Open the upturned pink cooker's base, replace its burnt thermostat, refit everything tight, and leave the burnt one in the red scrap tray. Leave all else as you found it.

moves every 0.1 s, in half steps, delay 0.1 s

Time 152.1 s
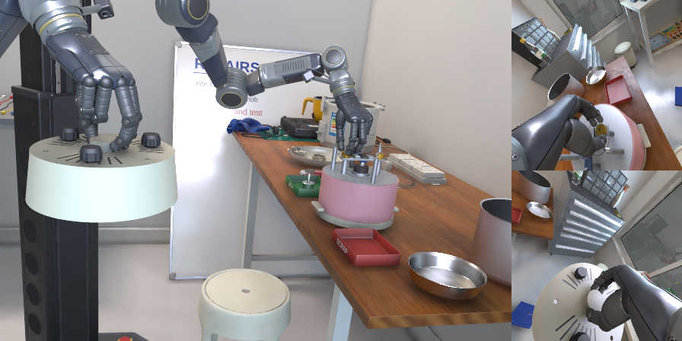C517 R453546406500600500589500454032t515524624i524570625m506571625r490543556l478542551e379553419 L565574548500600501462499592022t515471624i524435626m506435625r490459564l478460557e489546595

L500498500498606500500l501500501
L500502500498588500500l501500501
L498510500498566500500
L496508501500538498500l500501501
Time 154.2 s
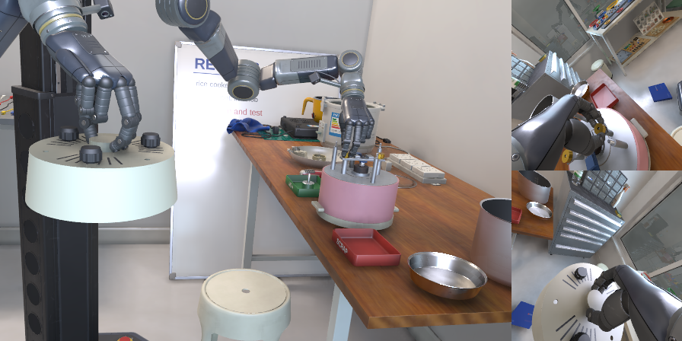C517 R453546406500600500589500454032t514524624i523570625m506571625r490543556l478542551e379553419 L565576548500600500479500598014t514467624i524439625m506437625r490460559l479460554e492543595

L498500500500388500500e434552478
L498500500500388500500r500499499l500499498
L498500500500390500500
L498500500500390500500
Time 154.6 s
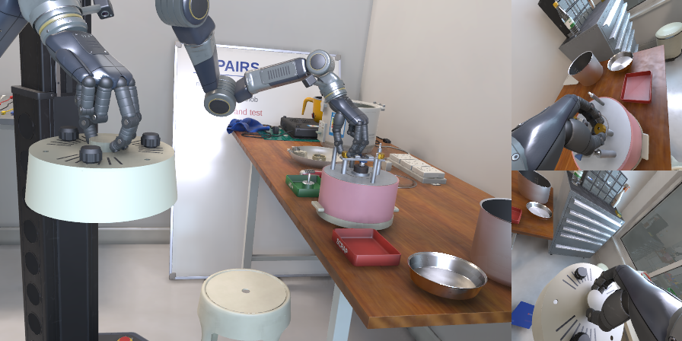C517 R453546406500600500589500454032t514524624i523570625m506571625r490543556l478542551e379553419 L565576548499600500413500550014t514467624i524439625m506437625r490459557l478459552e478555590

L498500500502390500500r499499499
L498500502502390500500e544504457
L498500502502392500500
L498500502502408500500
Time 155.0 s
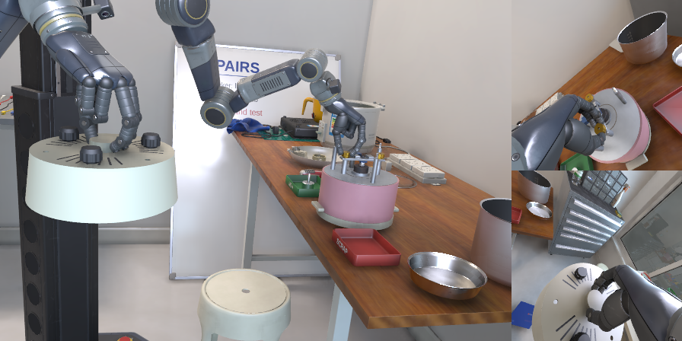C517 R453546406500600500589500454032t514524624i523570625m506571625r490543556l478542551e379553419 L565576548500600499404500471014t515467624i524439625m506437625r490457556l478458551e481560580

L498498502500432500500
L498498502500464500500
L498498502500488502500
Le507492505
